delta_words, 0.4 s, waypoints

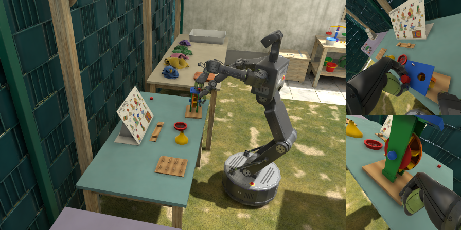R 267 1254 2238, -4 95 -31, -97 -11 -21, 0, tips 21 44 80, 17 47 124, 6 44 75, -10 40 66, -22 38 60. L 237 1055 2160, 0 100 0, 71 0 70, 20, tips 15 -28 124, 24 -63 125, 6 -62 125, -10 -40 60, -21 -39 55. Base. Camera 1282, 1 52 86, 100 -2 0

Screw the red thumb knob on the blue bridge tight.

R right 1 down 14 away 1 tipaway 0t500501500i493529504m500500500r500500500l500500500 L left 1 down 1 near 1 cw 42 close 14t501486496i498509498m500504498r500499496l500499498 B500500500
